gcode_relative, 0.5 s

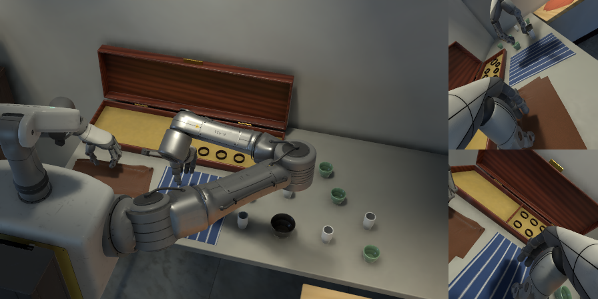R 498 -160 127, -10 0 -99, 99 1 -10, 38, tips 14 23 134, 25 78 136, 6 78 135, -11 78 132. L 537 118 66, -1 2 -100, -25 97 2, 32, tips 15 -27 134, 25 -75 135, 6 -75 136, -11 -75 132. Base. Camera -547 -536 1382, 68 16 -72, 24 -97 2

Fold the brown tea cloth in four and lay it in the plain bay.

T1 G91 G1 X4.6 Y-14.1 Z5.3 A0.0 B-0.6 C-0.4 S38.7
T2 G91 G1 X-1.5 Y-10.3 Z-10.7 A-0.9 B-0.4 C-7.5 S31.9
